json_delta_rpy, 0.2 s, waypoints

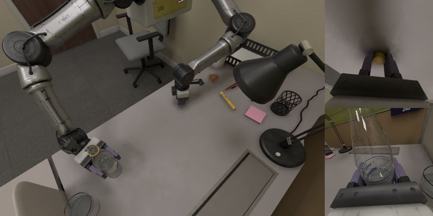R 457 -593 128, 94 35 0, 35 -94 0, 59. L 348 -158 19, 0 0 -100, 84 -54 0, 31. Camera 689 -540 633, -47 36 -80, 64 77 -3

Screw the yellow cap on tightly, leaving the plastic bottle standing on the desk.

{"right": {"position": {"x": -9.0, "y": 72.4, "z": 3.0}, "rotation": {"roll": 0.3, "pitch": -0.3, "yaw": 8.3}, "grip": 0.56}, "left": {"position": {"x": 0.7, "y": -0.3, "z": 50.5}, "rotation": {"roll": -0.1, "pitch": -0.1, "yaw": -0.4}, "grip": 0.27}}
